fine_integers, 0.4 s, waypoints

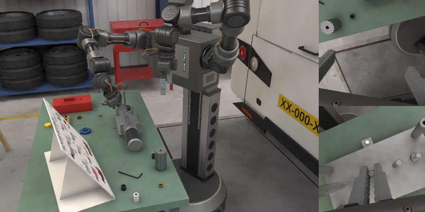R 439 -43 910, -40 34 -85, 64 77 0, 8. L 443 249 1147, 0 0 -100, -84 -54 0, 110. Base. Camera 1262 1070 1633, -62 -65 -45, -72 69 -1
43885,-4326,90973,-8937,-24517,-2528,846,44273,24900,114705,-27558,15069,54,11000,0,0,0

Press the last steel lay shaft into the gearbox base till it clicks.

43956,-4347,89976,-8931,-24514,-2529,45,44289,24891,114700,-27558,15070,56,11000,0,0,1
